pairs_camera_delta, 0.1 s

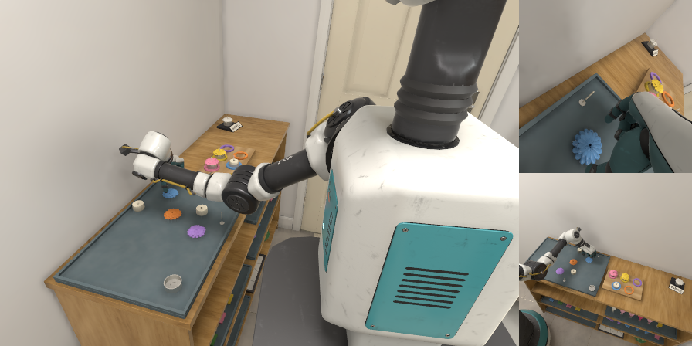R -318 33 1049, -4 85 53, 2 -53 85, 42, tips 15 7 125, 15 86 126, 7 43 74, -10 40 66, -21 39 59. Base. Camera 650, 4 -85 -52

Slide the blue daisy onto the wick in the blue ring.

position x=+0 y=+25 z=+15 rotation rx=+0.1 ry=-0.1 rz=+0.1 grip=-1 index index_x=+0 index_y=+0 index_z=+0 middle middle_x=+0 middle_y=+0 middle_z=+0 ring ring_x=+0 ring_y=+0 ring_z=+0 little little_x=+0 little_y=+0 little_z=+0 | base forward=+0 left=+0 turn_left=+0.0
